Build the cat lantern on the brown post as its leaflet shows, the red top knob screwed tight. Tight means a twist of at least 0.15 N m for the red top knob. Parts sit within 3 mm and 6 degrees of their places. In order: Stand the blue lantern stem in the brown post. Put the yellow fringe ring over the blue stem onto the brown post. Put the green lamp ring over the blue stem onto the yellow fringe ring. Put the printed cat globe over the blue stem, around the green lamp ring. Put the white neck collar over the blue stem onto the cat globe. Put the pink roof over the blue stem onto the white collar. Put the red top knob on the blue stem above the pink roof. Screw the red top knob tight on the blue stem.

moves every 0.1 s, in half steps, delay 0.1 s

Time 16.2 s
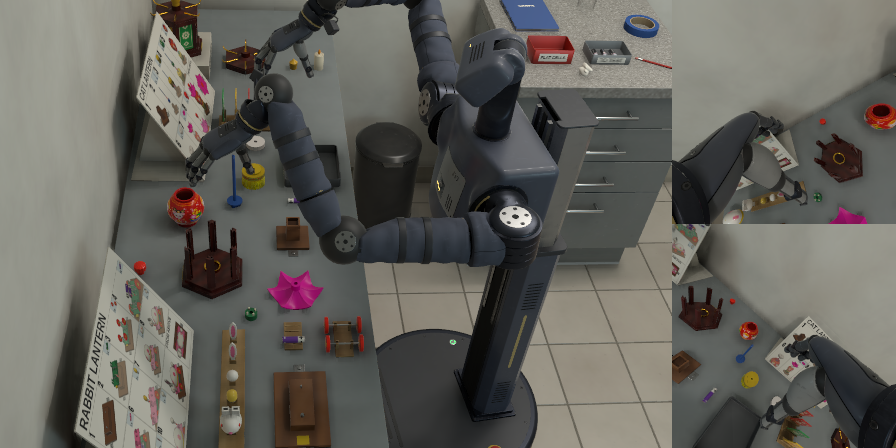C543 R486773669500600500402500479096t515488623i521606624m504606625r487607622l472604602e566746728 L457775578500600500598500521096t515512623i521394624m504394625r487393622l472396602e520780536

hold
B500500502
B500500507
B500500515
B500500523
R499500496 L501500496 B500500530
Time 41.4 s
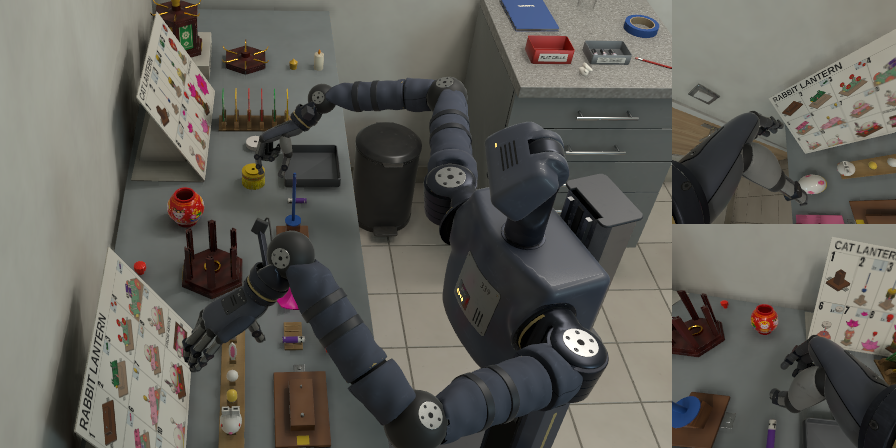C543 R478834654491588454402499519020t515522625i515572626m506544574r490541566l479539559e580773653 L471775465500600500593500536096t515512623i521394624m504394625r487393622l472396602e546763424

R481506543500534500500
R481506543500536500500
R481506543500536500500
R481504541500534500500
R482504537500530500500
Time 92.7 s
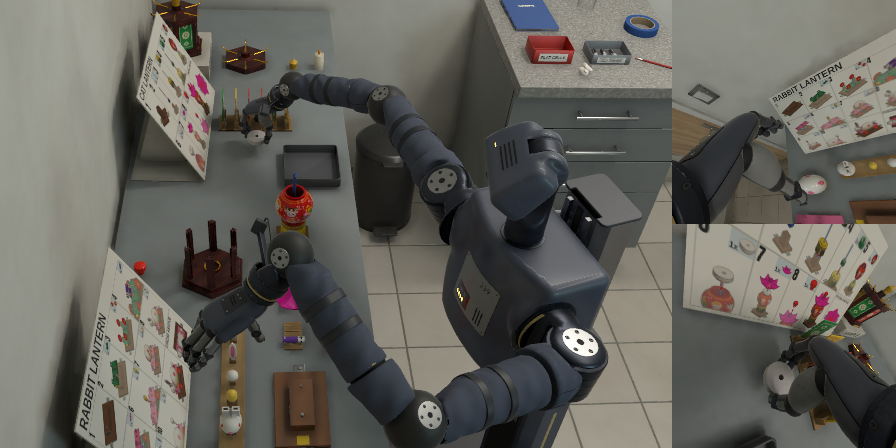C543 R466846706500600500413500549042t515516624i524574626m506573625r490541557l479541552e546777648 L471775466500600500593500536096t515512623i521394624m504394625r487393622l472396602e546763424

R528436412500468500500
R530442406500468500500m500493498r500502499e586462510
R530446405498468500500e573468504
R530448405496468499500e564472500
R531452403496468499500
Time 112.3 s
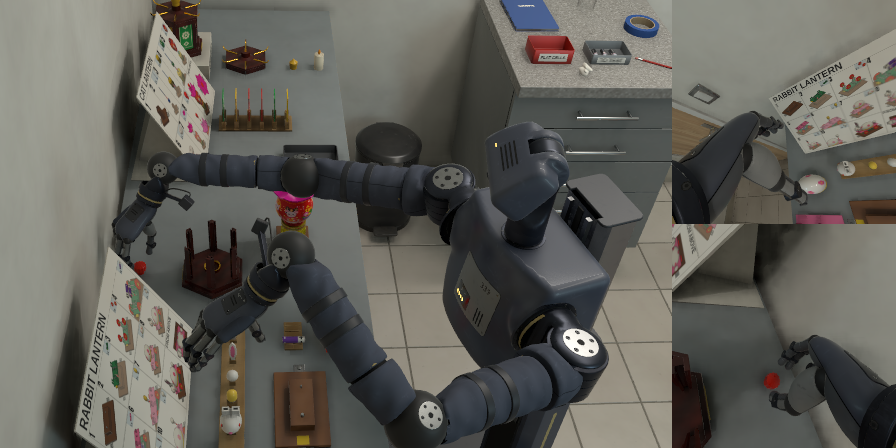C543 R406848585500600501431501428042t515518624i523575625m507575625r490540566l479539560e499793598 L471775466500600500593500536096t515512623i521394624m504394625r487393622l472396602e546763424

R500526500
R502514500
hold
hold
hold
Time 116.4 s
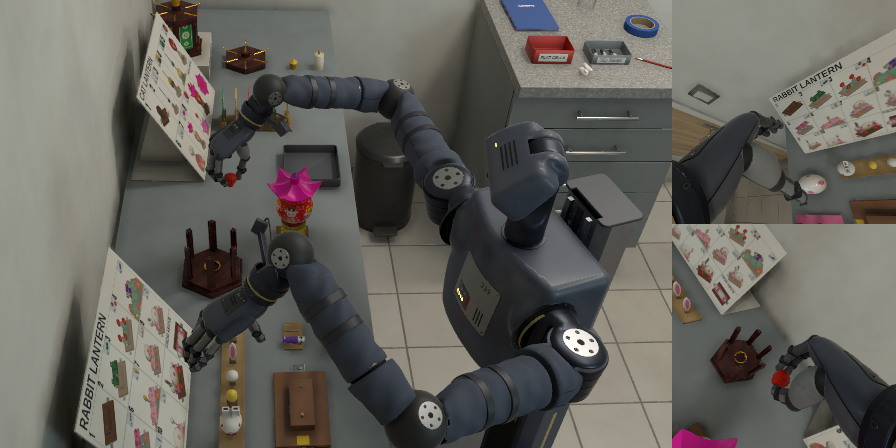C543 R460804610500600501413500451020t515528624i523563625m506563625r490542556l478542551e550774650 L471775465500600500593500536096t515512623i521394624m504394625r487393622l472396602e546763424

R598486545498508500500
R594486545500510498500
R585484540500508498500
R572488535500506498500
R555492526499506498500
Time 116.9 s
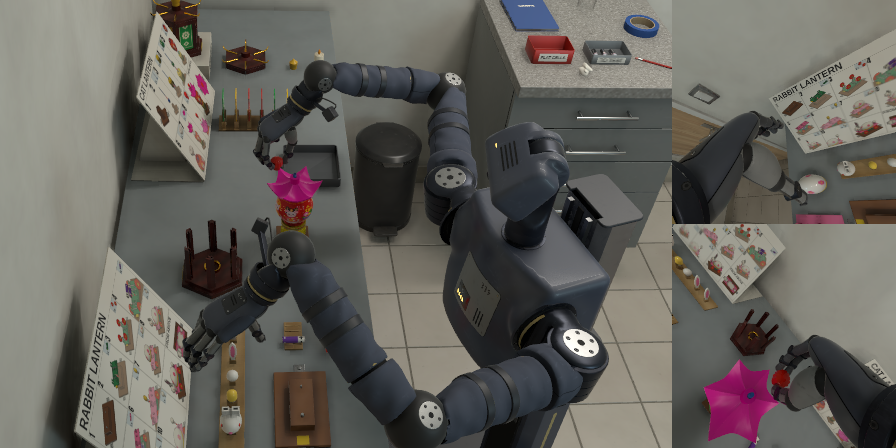C543 R485800622499600501409500459020t515528624i523563625m506563625r490542556l478542551e579770653 L471775465500600500593500536096t515512623i521394624m504394625r487393622l472396602e546763424

R535496517
R515498508
R503500503500500500500
hold
hold
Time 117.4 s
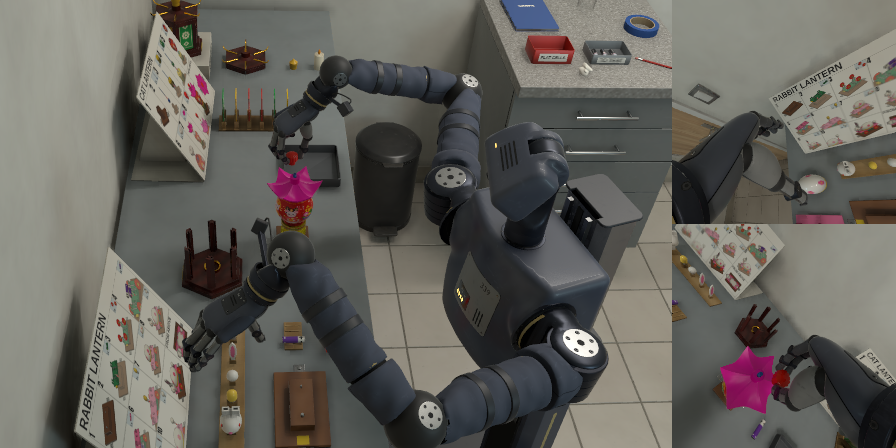C543 R492799625500600500408500461020t515528624i523563625m506563625r490542556l478542551e588769652 L471775466500600500593500536096t515512623i521394624m504394625r487393622l472396602e546763424

hold
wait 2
R507498481502500500500
R513498464
R515502467501500502500
R509510480
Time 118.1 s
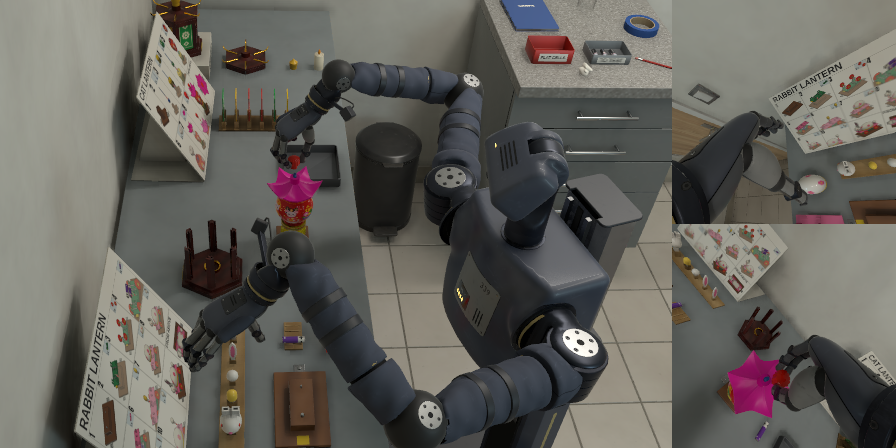C543 R494799620500600501408500461020t515528624i523563625m506563625r490542556l478542551e589769652 L471775466500600500593500536096t515512623i521394624m504394625r487393622l472396602e546763424

R504514491e502510500
R500514498e502506500
R500512500e500504500
R502512500e504500499
Re502498499
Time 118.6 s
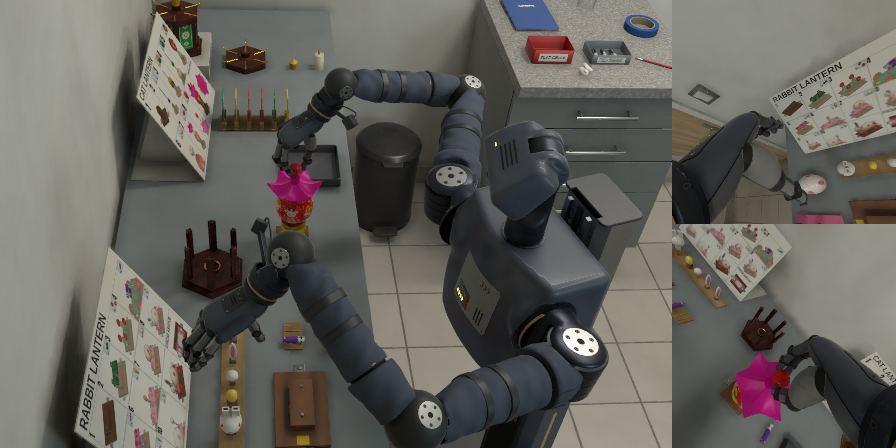C543 R494802618499600501408499461020t515528624i523563625m506563625r490542556l478542551e591770652 L471775466500600500593500536096t515512623i521394624m504394625r487393622l472396602e546763424

R500502500
hold
hold
hold
R500500500500502498500
R500500500499506498500
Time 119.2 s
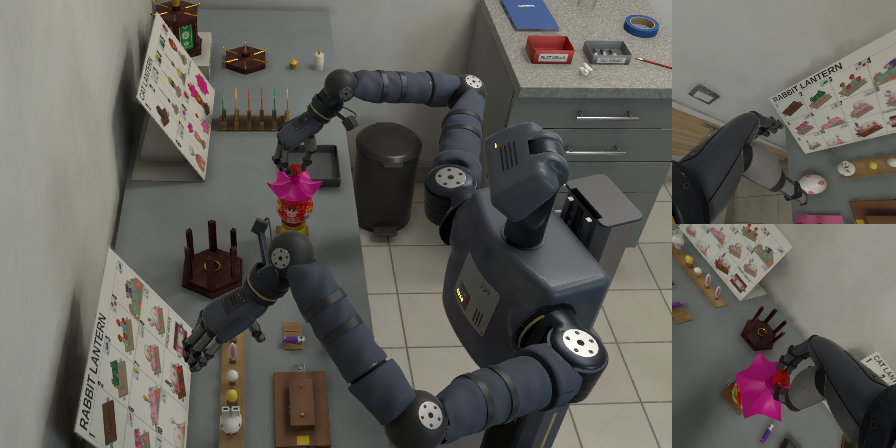C543 R494803618499600501408499461020t515528624i523563625m506563625r490542556l478542551e591770652 L471775465500600500593500536096t515512623i521394624m504394625r487393622l472396602e546763424

R500500500498516500500
R500500500500530500500
R500500500500548500500
R500500498500566500500e499472496
R500502498500580500500
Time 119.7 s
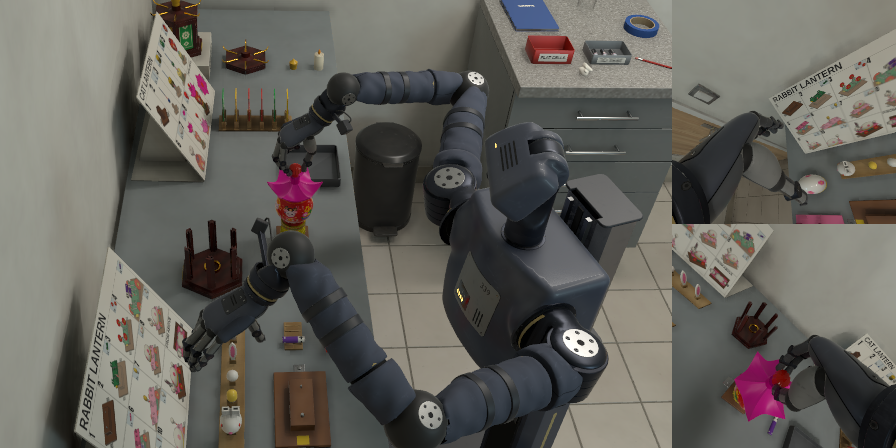C543 R494803618500600500401500483020t515528624i523562625m506563625r490542556l478542551e592766651 L471775466500600500593500536096t515512623i521394624m504394625r487393622l472396602e546763424

R498502500500588500500
R498502500500594500500e435476504
R498502500500596500500
R498502501500598500500
R498502501500596498500
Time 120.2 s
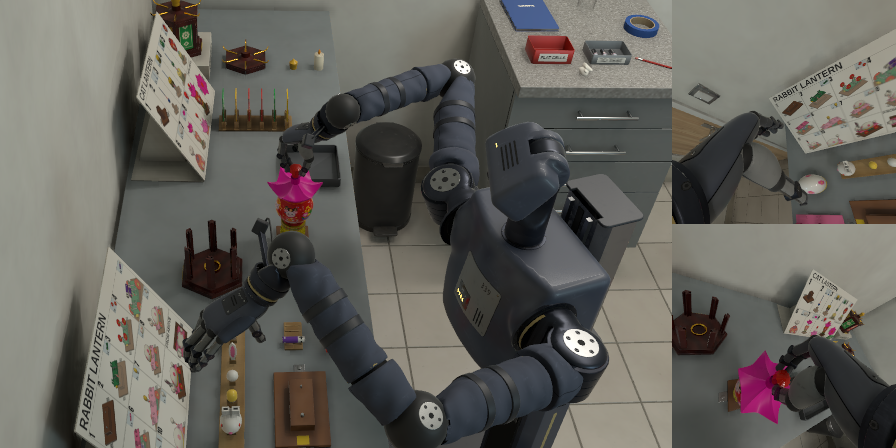C543 R494803618500600500420500560020t514528624i523562625m506563625r490542556l478542551e580759651 L471775465500600500593500536096t515512623i521394624m504394625r487393622l472396602e546763424

R498500500500578498500e404514496
R500502500500560498500e430502491
R502502500500550498500e447494489
R502500499499548498500e458478485
R500502500498550500500e466456479
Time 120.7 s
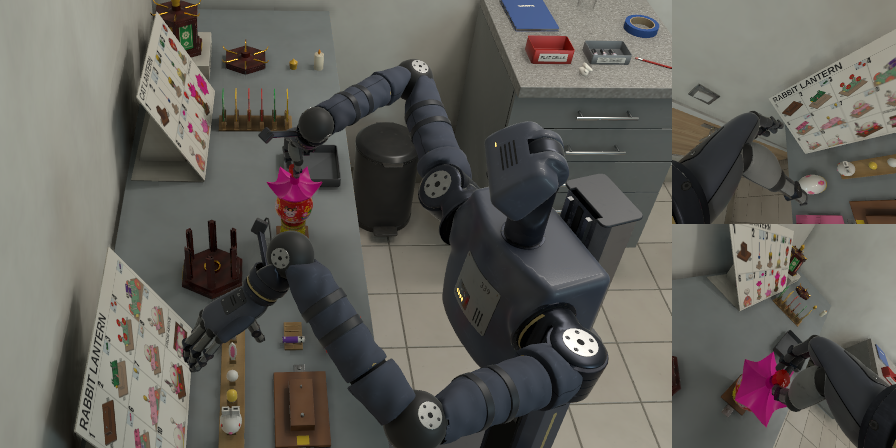C543 R494803619500600500476499597020t514528624i523562625m506563625r490542556l478542551e558760650 L471775466500600500593500536096t515512623i521394624m504394625r487393622l472396602e546763424

R500502500500554500500e469446476
R500500500500556500500e470444472
R500500500500556498500e473442468
R500502500500554500500e476440465
R500500500500544500500e483450469
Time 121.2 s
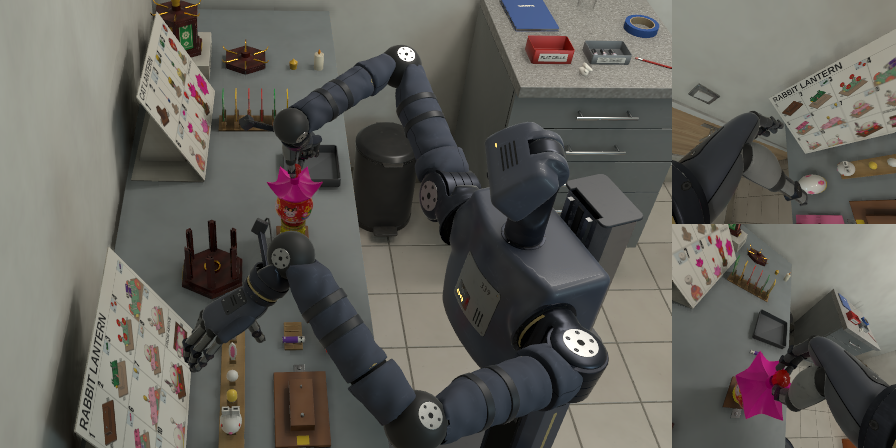C543 R494803619500600500526500596020t514528624i523562625m506563625r490542556l478542551e549746643 L471775465500600500593500536096t515512623i521394624m504394625r487393622l472396602e546763424

R500500500498524500500
hold
hold
hold
hold
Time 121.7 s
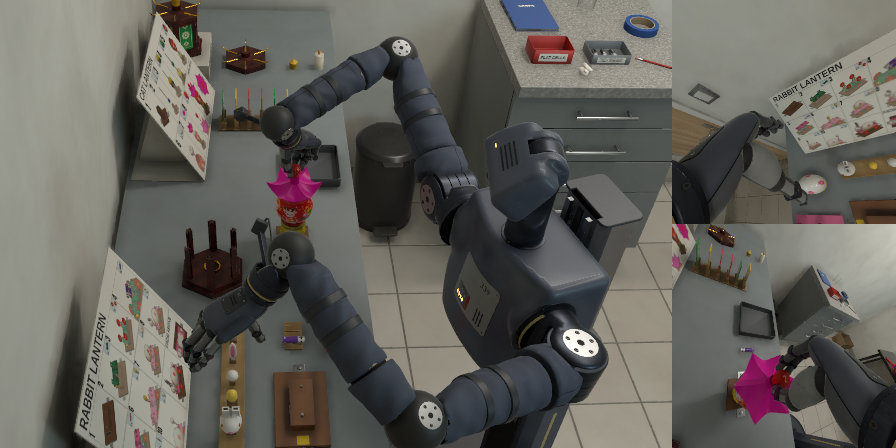C543 R494803619500600500546500589020t514528624i523562625m506563625r490542556l478542551e547740639 L471775466500600500593500536096t515512623i521394624m504394625r487393622l472396602e546763424

R500500500500494500500t501509498i499496499m500496498r500501500e505490497
R500500500500484500500t500503500i500499500m500498500e512478493
R502500500500464500500t500499500i500501500m500501500r500499500e526458486
R502500499500442500500t500498500i500502500m500502500r500499500e544448482
R502500499500420500500t499497500i500503500m500503500e564468500
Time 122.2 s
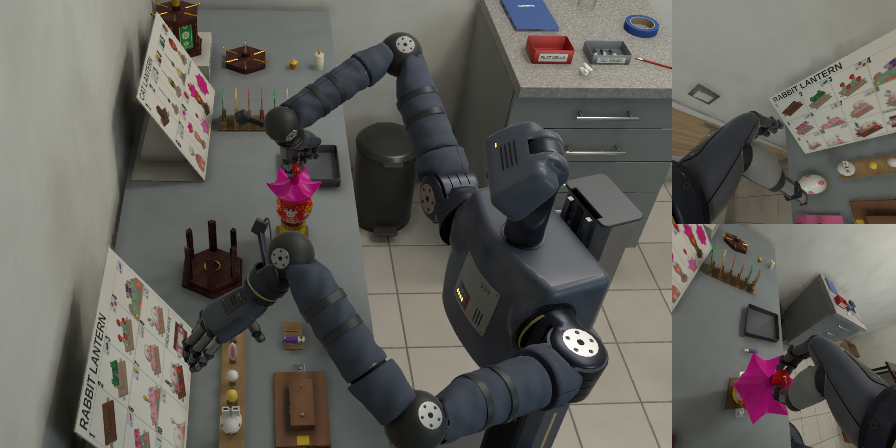C543 R494803619500600500533500595022t515527624i523563625m506564625r490542556l478542551e550735637 L471775466500600500593500536096t515512623i521394624m504394625r487393622l472396602e546763424

R502498500500402502500
R502498500500394502500m500502500e602512528
R504500501500392500500t500501500i500502500m500502500r500499502l500499501
R502498500500392500500t500501500i500502500r500499506l501497503
R500498498500394500500i500502500l501498505
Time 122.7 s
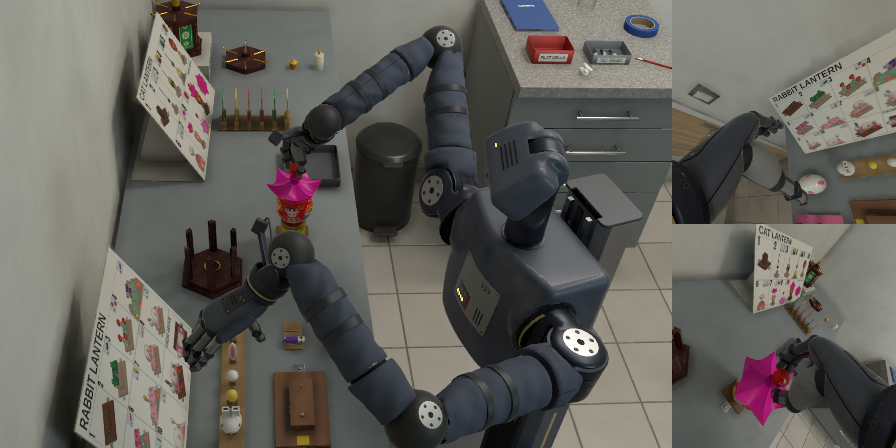C543 R494803619501600500447501585028t514524624i523567625m506568625r490541557l478541551e573734641 L471775466500600500593500536096t515512623i521394624m504394625r487393622l472396602e546763424

R500500498500402500500
R500500500500412502500t501500500r500500502l500500502
R500498502500418502500r500500502l500500502e544550515
R499498504500420502500r500500502
R500500502500418500500r500500502l500500502e506570526
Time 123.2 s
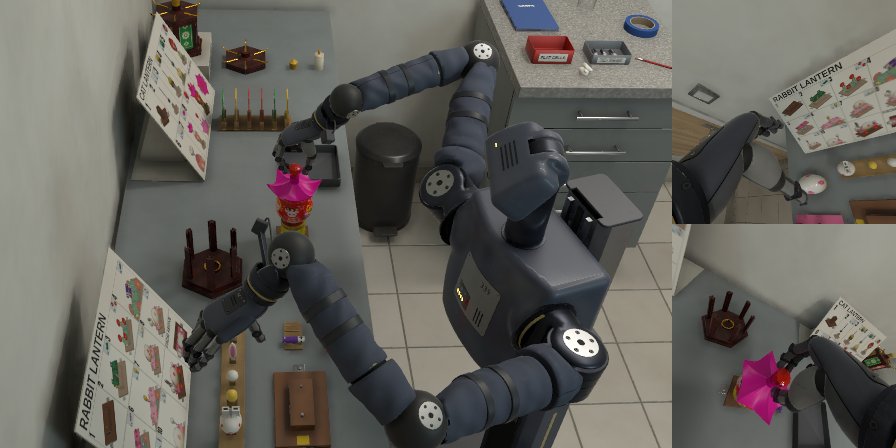C543 R494803618500600500401500512028t515525624i523568625m506568625r490540563l478539556e593745645 L471775465500600500593500536096t515512623i521394624m504394625r487393622l472396602e546763424

R500500500500416500500r500500502
R500500500500412500500l500500502
R500500500502408500500
R500500500502400500500
R500500500500392500500
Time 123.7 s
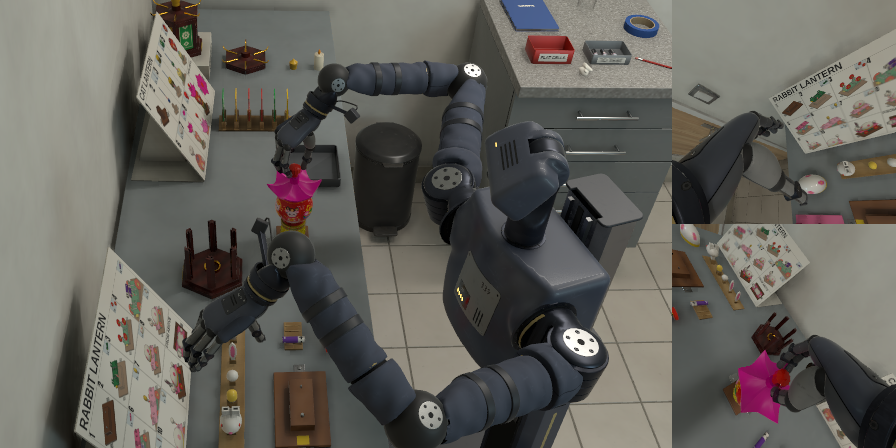C543 R494803619500600500423500437028t515525624i523568625m506568625r490540566l478539559e588763651 L471775466500600500593500536096t515512623i521394624m504394625r487393622l472396602e546763424

R500500500500390500500
R500500500500400498500
R500500500502420499500
R500500500502446499500
R502500500502474499500
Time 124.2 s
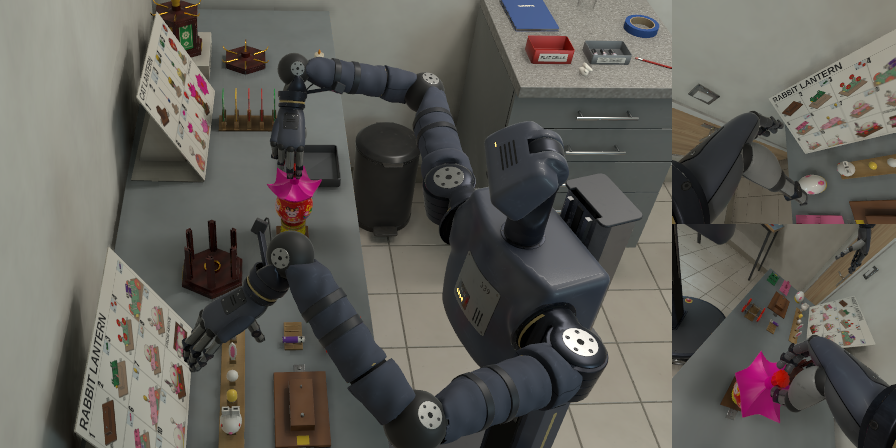C543 R494803619499600499504499400028t515525624i523568625m506568625r490540566l478539559e565771653 L471775466500600500593500536096t515512623i521394624m504394625r487393622l472396602e546763424

hold
R501500502500500500500
R500500500
hold
Rt500505500i500495500m500495500
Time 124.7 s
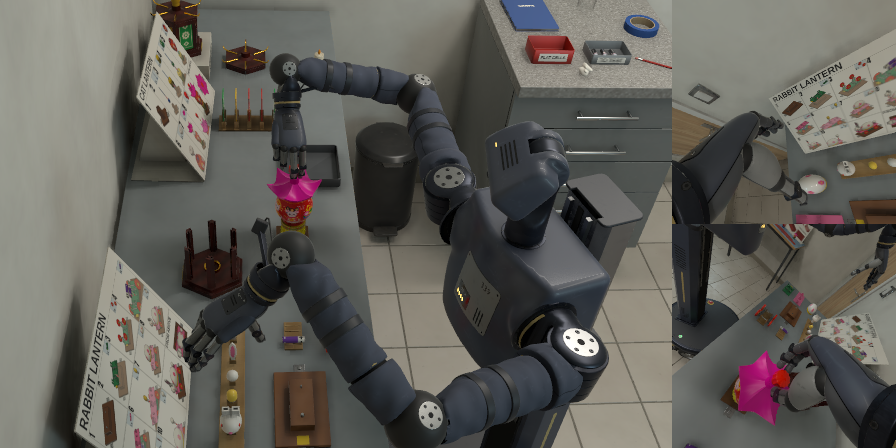C543 R494803619500600500515500401028t515525624i523568625m506568625r490540566l478539559e562771652 L471775466500600500593500536096t515512623i521394624m504394625r487393622l472396602e546763424

R500500500
Rt500505500i500495500m500495500
Rt499500500m501500500
Rt500505499m500498499
Rt501511497i499497499m500496498r500500497l501501498
Rt501515495i499495498m500494497
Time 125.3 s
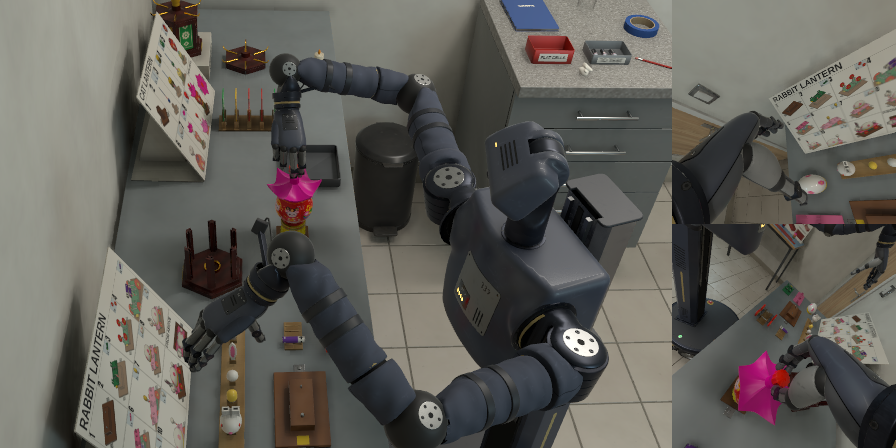C543 R494803619500600500515500401022t515528625i524564626m506565625r490540566l478539559e562771652 L471775466500600500593500536096t515512623i521394624m504394625r487393622l472396602e546763424

Rt501514496r500500497l501501497
Ri499493498m500493498r500500497
R500500500500502500500l500500498
R500500500500506500500r500500497l500500498
R502500500500512500500
R502500500500524500500r500501497l500501498
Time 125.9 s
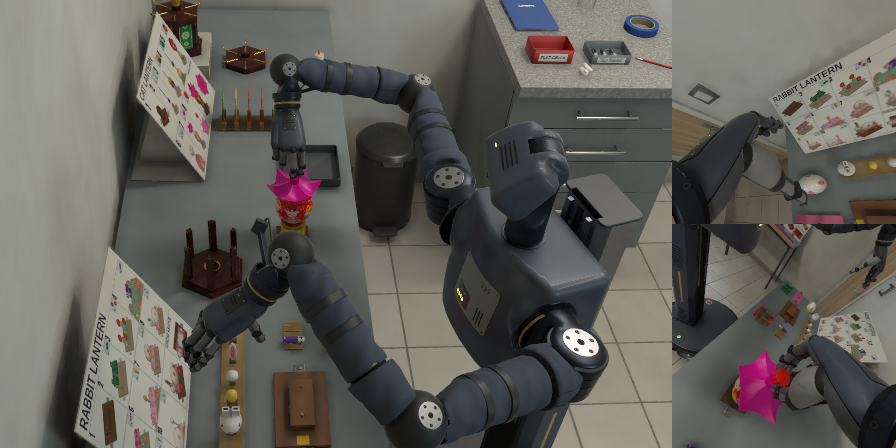C543 R494803619500600500513500401020t516529624i523564625m507565625r490540561l479540555e562771652 L471775465500600500593500536096t515512623i521394624m504394625r487393622l472396602e546763424

R500500498500544500500
R500500500502564500500r500501498l500501498e563490504
R502500500502586500500
R502500500500602500500r499501498l500501498
R502500500500608500500
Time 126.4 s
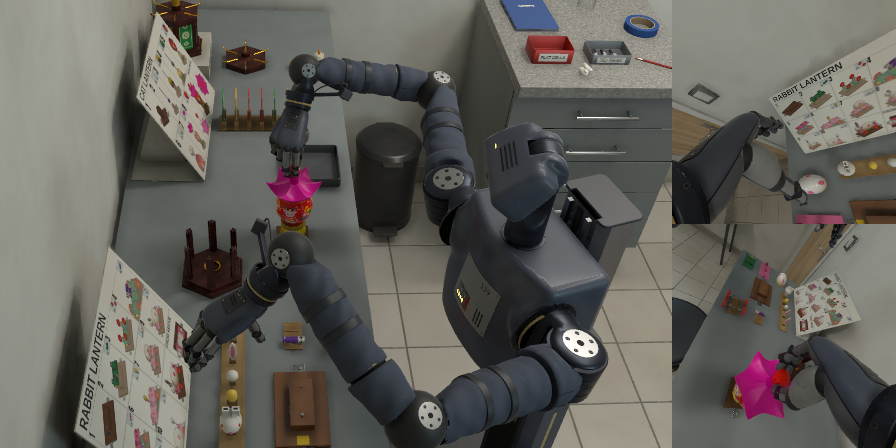C543 R494803619500600501464501407020t515529624i523564625m507565625r490541557l478541552e576768653 L471775465500600500593500536096t515512623i521394624m504394625r487393622l472396602e546763424

R500500500500604502500e577452482
R500500498500594502500
R500500498500588502500
R500500500502584500500
R500500500500582500500e501426471
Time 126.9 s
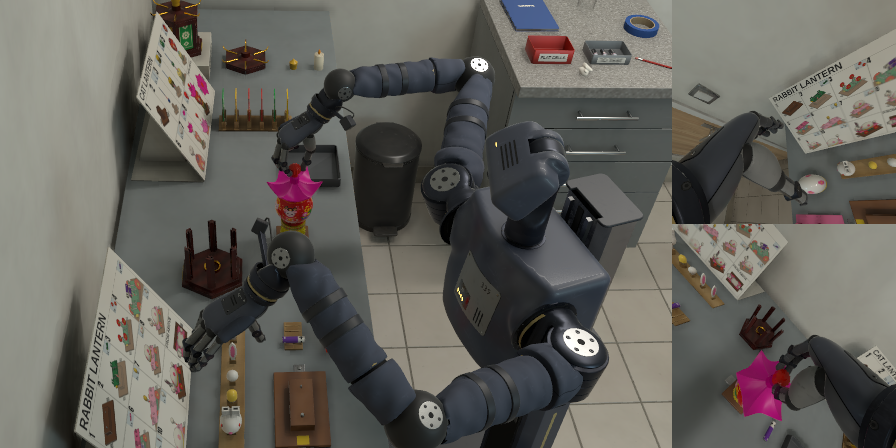C543 R494803619500600500404500472020t515529624i523563625m507565625r490542556l478542551e593753648 L471775466500600500593500536096t515512623i521394624m504394625r487393622l472396602e546763424

R500500498500580500500e484452483
R500500498500584500500
R498500500500590500500
R498500500500596500500
R498502500500602500500
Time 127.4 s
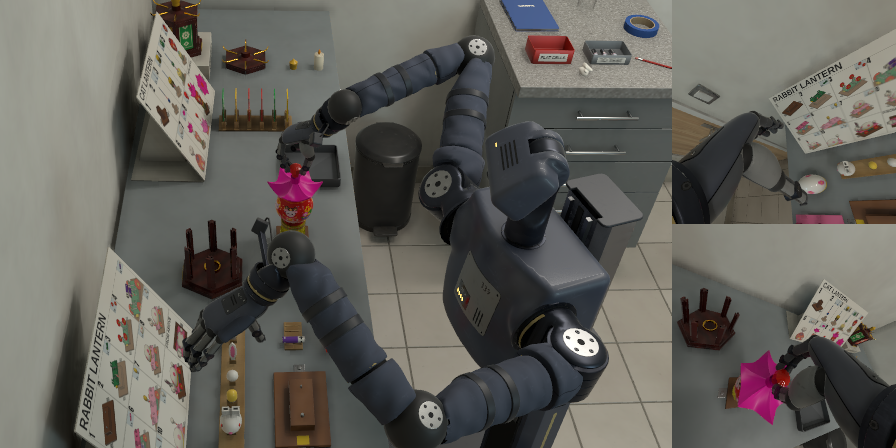C543 R494803619501600500413500548020t515529624i523563625m507565625r490542556l478542551e587738643 L471775466500600500593500536096t515512623i521394624m504394625r487393622l472396602e546763424

R500502500500606500500
R500500500500608500500t503513496m499492497r500501500
R500500500500608500500
R502502500498608500500e410468456
R502502499499594498500e435434432
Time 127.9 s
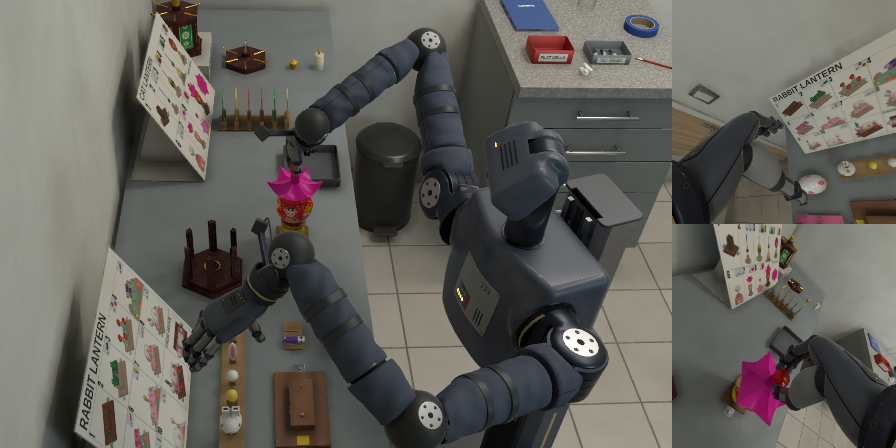C543 R494803619499600501491499600020t516529624i523563625m506564625r490543556l478542551e559735640 L471775466500600500593500536096t515512623i521394624m504394625r487393622l472396602e546763424

R501500496499572498500e454444437
R500500498498542500500
R500500502500516502500
hold
hold
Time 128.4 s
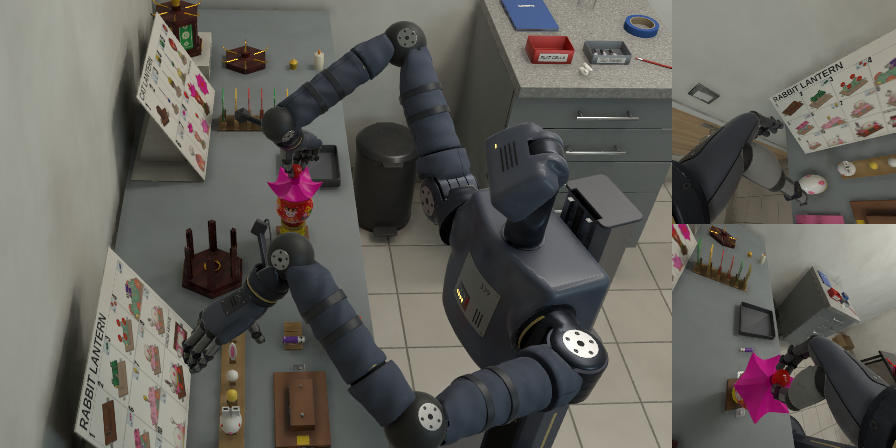C543 R494803619500600500545500589020t516529624i523563625m506564625r490543556l478542551e549725628 L471775465500600500593500536096t515512623i521394624m504394625r487393622l472396602e546763424

hold
R499500498498494500500t501510498i500496499m500495498
R500500500498486500500t500503500i500499500m500498500
R502500500500466500500t500499500i500501500m500501500
R502500500500442500500t500498500i500502500m500502500
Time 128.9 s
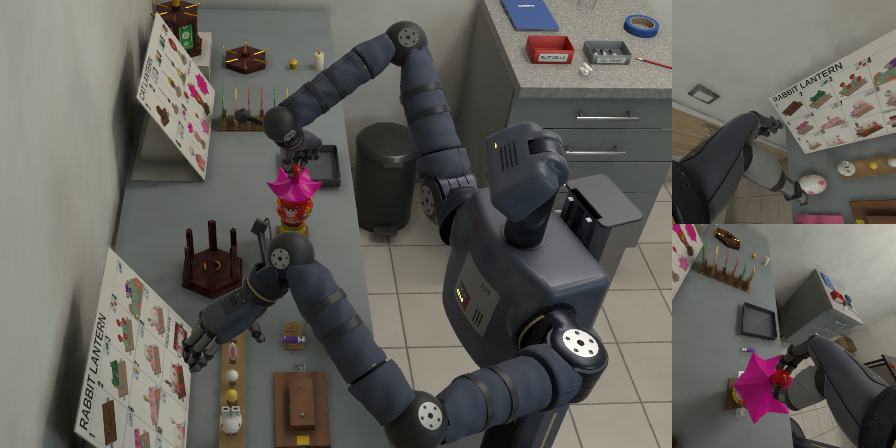C543 R494803619500600500541500591021t516528624i524564625m506564625r490543556l478542551e549725629 L471775465500600500593500536096t515512623i521394624m504394625r487393622l472396602e546763424

R500500500500422500500t499497500i500503500m500503500
R500500500500408500500m500503500e575510531
R502500500500402500500t499499500i500502500r500499501l500499501
R502498499500400500500m500502500r500497503l500500503
R502498499500400500500i500501500r500498506l500499504e604526522
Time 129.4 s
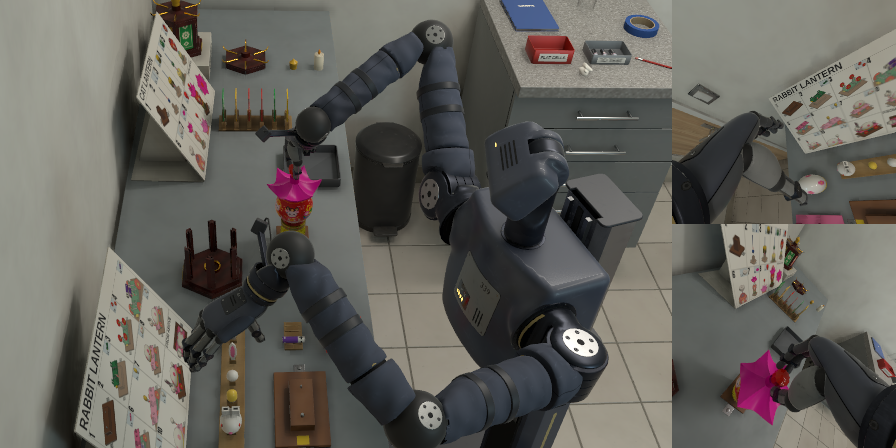C543 R494803619501600500468501595027t516525625i524567625m506568625r490542556l478542551e566728636 L471775465500600500593500536096t515512623i521394624m504394625r487393622l472396602e546763424

R500500500500402500500i500501500r500499504l501498506
R500500500500406502500r500500503
R500500500500410502500r500500502l500500502
R501498502500416502500r500500502l500500502e553552518
R501498502500418500500r500500502
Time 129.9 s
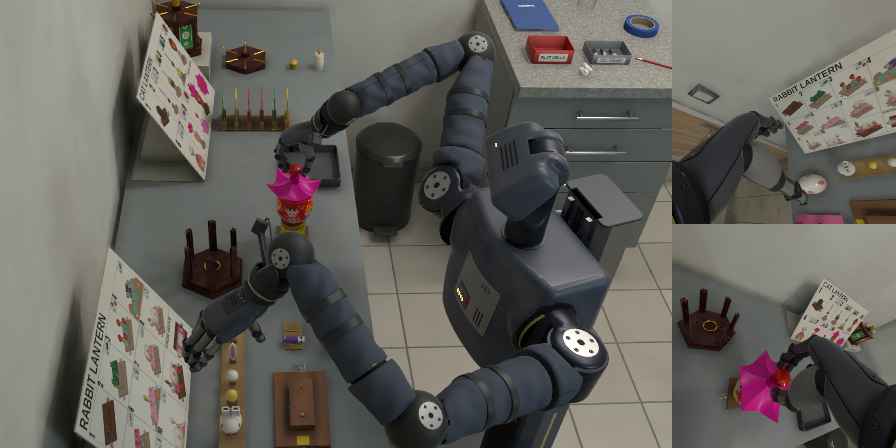C543 R494803618501600500406501534029t516525624i524569625m506569625r490540562l478540558e590737642 L471775465500600500593500536096t515512623i521394624m504394625r487393622l472396602e546763424

R500500502502418500500r500500502l501499502e513572528
R498500500502418500500r500500502
R500500500500416500500r500500502
R502500500500410500500
R500500500500404500500
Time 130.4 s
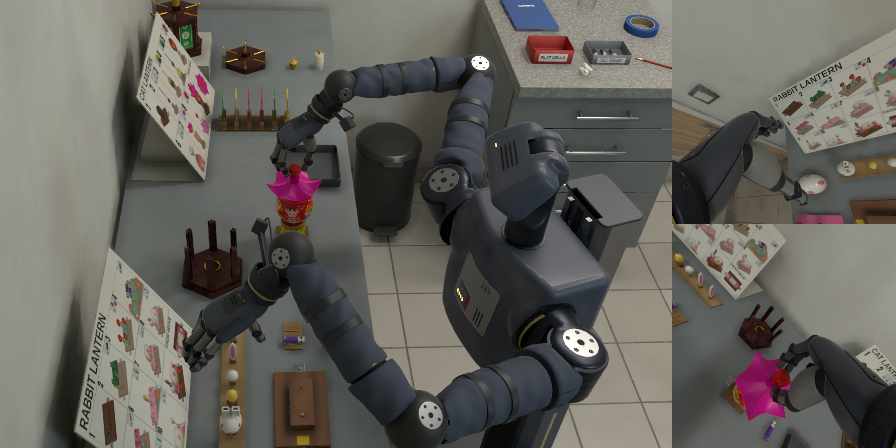C543 R494803619500600500409500459029t516525624i524569625m506569625r490540565l479539560e592756649 L471775466500600500593500536096t515512623i521394624m504394625r487393622l472396602e546763424

R500500500500400500500
R500500500500398500500
R500500500502400500500
R500500500502400499500
R500502500502400499500
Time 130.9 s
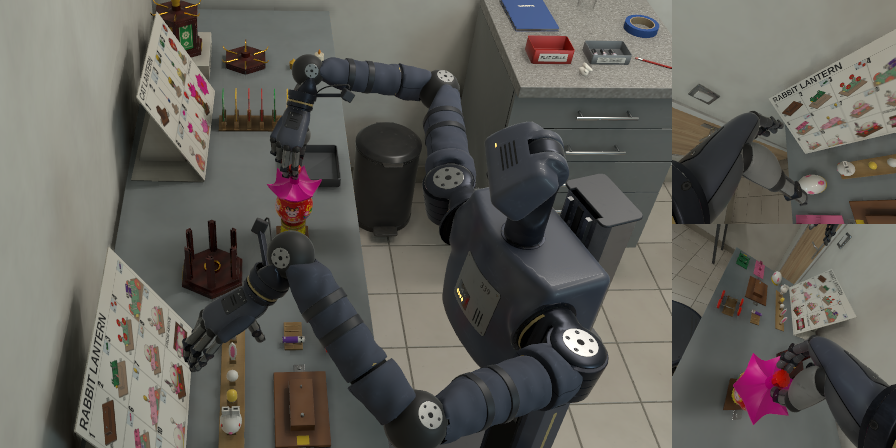C543 R494803619499600499478499403029t515525624i524569625m506569625r490540566l479539560e573769653 L471775466500600500593500536096t515512623i521394624m504394625r487393622l472396602e546763424

R500502500502402499500
R500500502502424499500
R500502502502452499500
R502500500502468499500
R504500501502474499500e479496493
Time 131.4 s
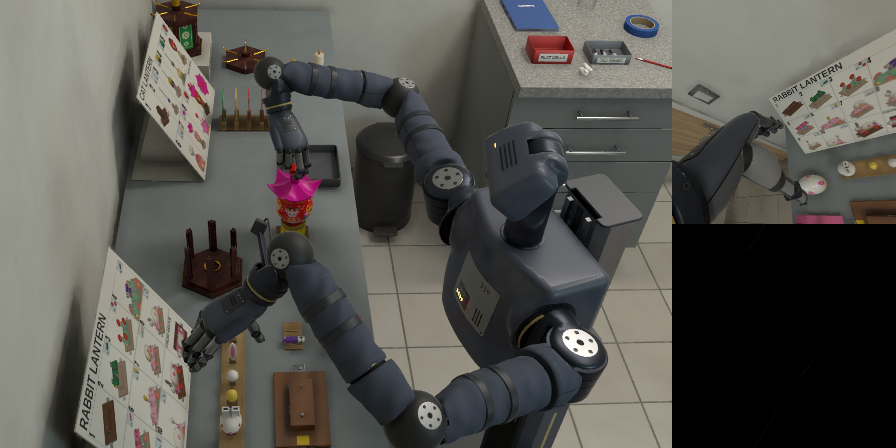C543 R494803619499600499550500414029t515525624i524569625m506569625r490540566l479539560e553773650 L471775465500600500593500536096t515512623i521394624m504394625r487393622l472396602e546763424

R502500500502482500500
hold
hold
R500500500
Rt500502500i500498500m500498500
Rt500505500i500495500m500495500
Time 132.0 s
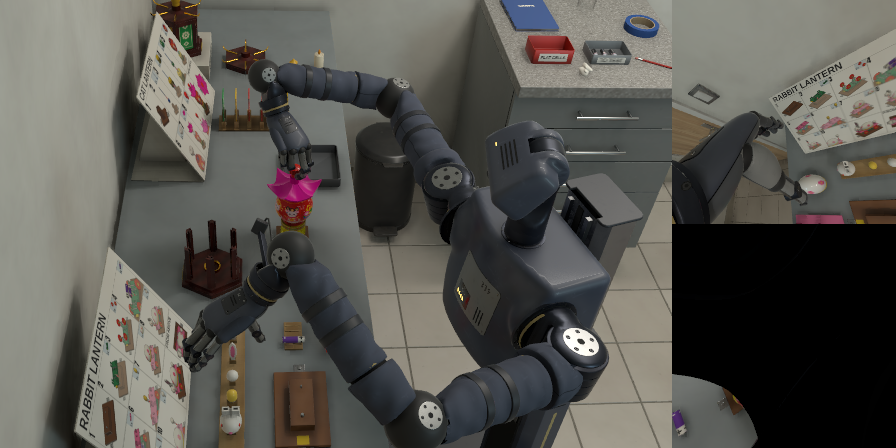C543 R494803619499600500562500421029t515525624i524569625m506569625r490540566l479539560e550773650 L471775466500600500593500536096t515512623i521394624m504394625r487393622l472396602e546763424

hold
Rt499505500i500495500m500495500
Rt500502499i500499499m500499499
Rt500507498i499497499m500497499r500500499l500500499
Rt501512497i499496499m500496498r500500497l500500497
Rt501514497i499494499m500494498l501500497
Rt501513496i499493498r500500497
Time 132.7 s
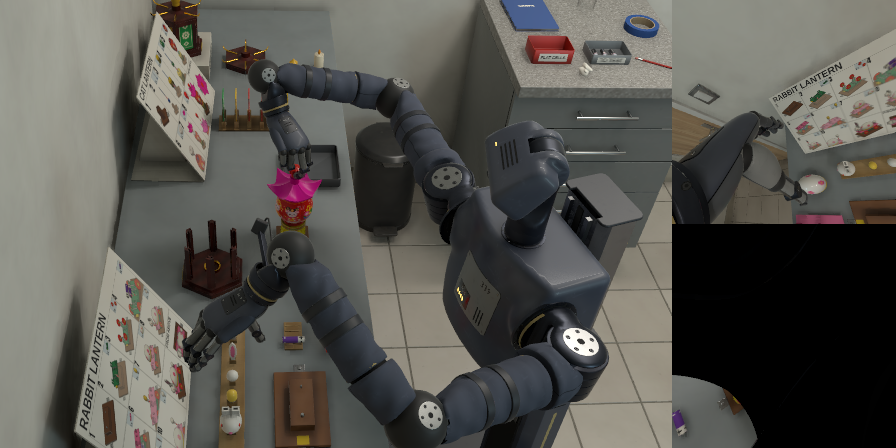C543 R494803619499600500562500421021t515529624i524564625m506565625r490540565l479539559e550773650 L471775466500600500593500536096t515512623i521394624m504394625r487393622l472396602e546763424

Rm500493498r500500497l501501497
R500500500500504500500
R500500500500510500500r500500497l500500498
R500498500500514500500t501513497r500501497l500500498e512486501
R502498499500530500500
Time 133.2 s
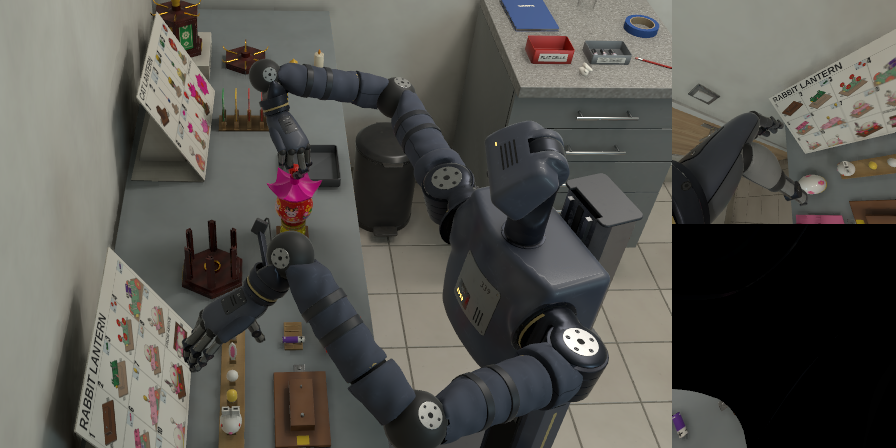C543 R494803619499600500558500418020t515529624i524564625m506564625r490540560l479540555e550773650 L471775465500600500593500536096t515512623i521394624m504394625r487393622l472396602e546763424

R502500499500552500500r500501498l500501498
R502500500500574500500e567476513
R502500500500594500500
R500500500500606502500r500501499l500501499
R500500500500608502500
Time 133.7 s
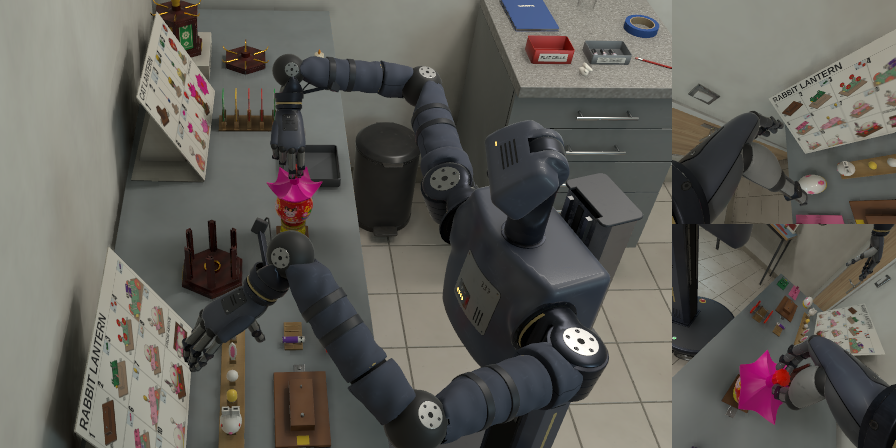C543 R494803619500600501497501400020t515529624i524564625m506564625r490541558l478541552e565766652 L471775466500600500593500536096t515512623i521394624m504394625r487393622l472396602e546763424

R502500500498608501500
R502500500500608502500t502514496r499501499l500500499
R500500500500606502500
R500500500500600502500
R500500500500590500500e529384441
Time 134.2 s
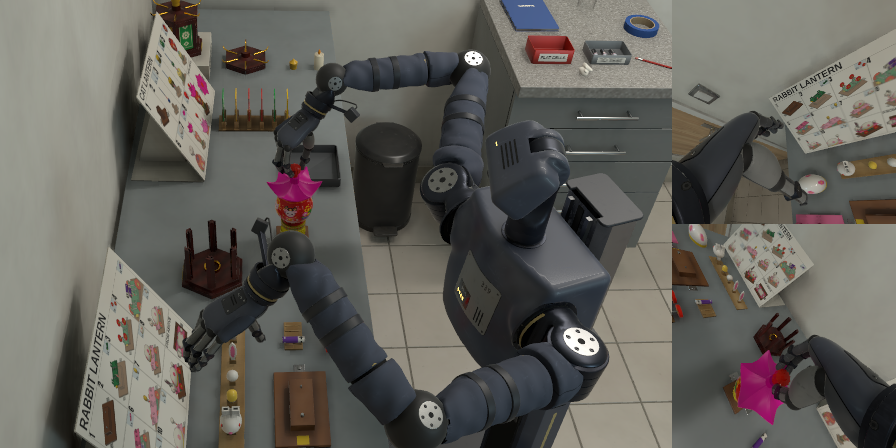C543 R494803619500600500410501456020t515529624i524564625m506564625r490542556l478542551e592746646 L471775466500600500593500536096t515512623i521394624m504394625r487393622l472396602e546763424

R500500498500576500500
R500500498500566502500
R500500498500560502500e476400426
R500500498500558500500e475440452
R500500498500558500500e478476482
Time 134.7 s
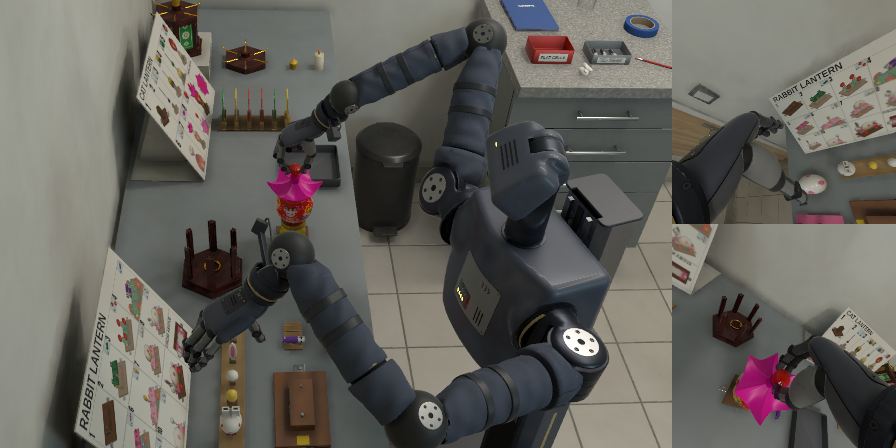C543 R494803619500600500401500512020t515529624i524564625m506564626r490542556l478541551e590722630 L471775465500600500593500536096t515512623i521394624m504394625r487393622l472396602e546763424

R500500502500560500500e479500503
R500502502500568500500e469518523
R500502500500586500500e445540546
R500500500500600500500t503513496m500493497r500501500e414554553
R498500501500608500500e394534527
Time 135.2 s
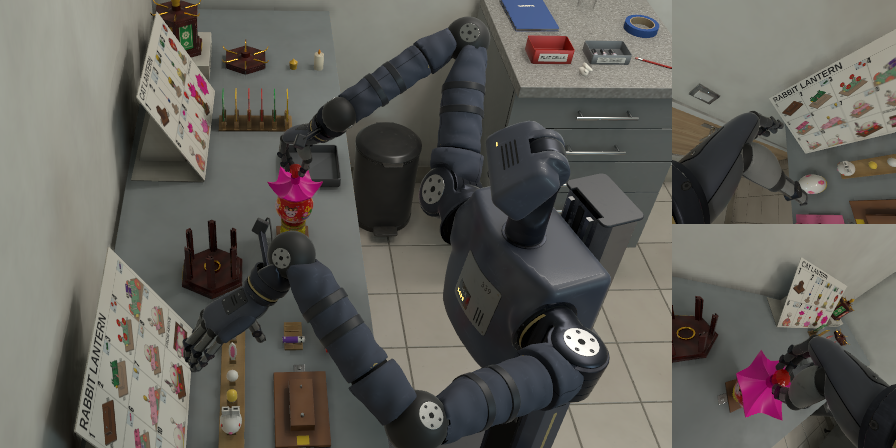C543 R494803619500600500430500571020t515529624i524564625m506564626r490542556l478541551e581723633 L471775465500600500593500536096t515512623i521394624m504394625r487393622l472396602e546763424

R498502500500610500500
R500502498500608498500
R503500497499608498500e407482460
R502500499499608498500e420474451
R500500500498608500500
